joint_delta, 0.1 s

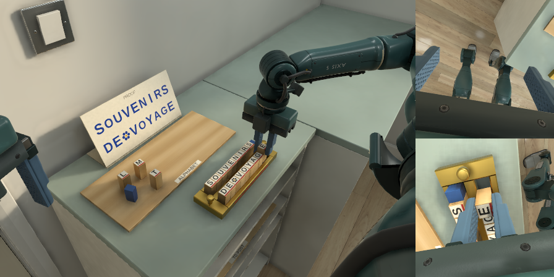R joints 99 96 -109 127 -96 84 -44, 300 -399 56, -1 0 -100, -97 25 1, 19. L joints 118 25 -97 85 115 -97 60, 471 94 284, 0 0 -100, 0 -100 0, 110. Torso joints 356. Base. Camera 226 162 558, 27 -70 -66, -92 -39 3

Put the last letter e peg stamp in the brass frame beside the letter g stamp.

R486493489497487478506496
